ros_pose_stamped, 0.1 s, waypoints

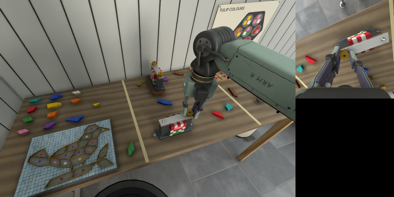R 487 -267 107, 0 0 -100, 37 93 0, 24. Base. Camera 233 -24 487, 67 -21 -71, -30 -95 0
pose: {position: {x: 0.4874, y: -0.2666, z: 0.1067}, orientation: {x: -0.191, y: -0.982, z: 0.000, w: 0.001}}
gripper: {position: 0.0238}
base: {forward: 0.0000, left: 0.0000, turn_left: 0.000}

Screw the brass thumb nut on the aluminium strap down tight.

pose: {position: {x: 0.4881, y: -0.2672, z: 0.1057}, orientation: {x: -0.334, y: -0.943, z: 0.000, w: 0.001}}
gripper: {position: 0.0160}
base: {forward: 0.0002, left: 0.0007, turn_left: 0.000}
